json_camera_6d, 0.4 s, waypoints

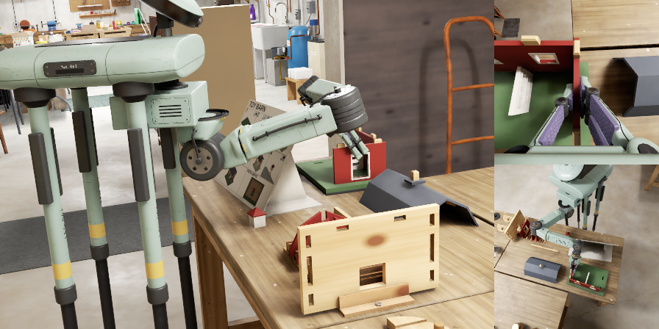R 344 -43 1957, 62 72 33, 21 25 -95, 8. Base. Camera 614, -7 -96 -26
{"arm": {"position": [0.344, -0.043, 1.957], "rotation": [0.758, -0.652, 0.002, 0.214, 0.246, -0.945], "gripper": 0.008}, "base": [0.000, 0.000, 0.000]}

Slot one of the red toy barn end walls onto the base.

{"arm": {"position": [0.344, -0.043, 1.957], "rotation": [0.758, -0.652, 0.004, 0.215, 0.245, -0.945], "gripper": 0.030}, "base": [0.000, 0.000, 0.000]}
